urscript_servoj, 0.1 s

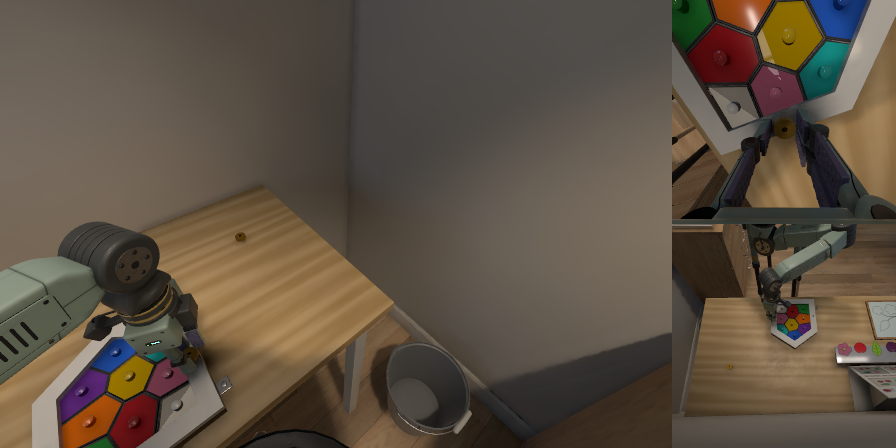R joints -94 108 82 136 72 83 -128, 526 127 48, 0 0 -100, 100 -6 0, 30. Torso joints 574. Base. Camera 234 -31 531, 70 -27 -66, -36 -93 0
servoj([-1.6405, 1.8866, 1.4256, 2.3738, 1.2511, 1.4412, -2.2418])
rq_move(190)
set_torso([0.574])
set_base([0.000, 0.000, 0.0000])

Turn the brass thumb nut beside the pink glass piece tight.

servoj([-1.6508, 1.9589, 1.4499, 2.3726, 1.2156, 1.3752, -2.7005])
